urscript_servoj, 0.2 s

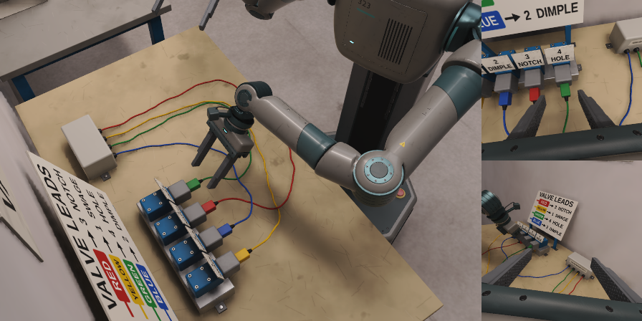R joints -24 31 82 144 -82 80 -16, 337 -491 1125, 93 23 -28, 26 -96 8, 128. L joints 78 -2 -90 98 -137 85 80, 602 -206 937, 54 -21 -81, -36 -93 0, 70. Torso joints 719. Camera 1082 281 2044, -43 -33 -84, -59 80 -1
servoj([-0.4134, 0.5343, 1.4312, 2.5144, -1.4383, 1.3963, -0.2864]) # right
rq_move(0) # right
servoj([1.3543, -0.0430, -1.5697, 1.7069, -2.3984, 1.4874, 1.3954]) # left
rq_move(116) # left
set_torso([0.719])

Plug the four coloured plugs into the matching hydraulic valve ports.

servoj([-0.4134, 0.5344, 1.4308, 2.5147, -1.4394, 1.3964, -0.2856]) # right
servoj([1.3939, 0.0509, -1.5297, 1.9034, -2.3466, 1.5857, 1.4448]) # left
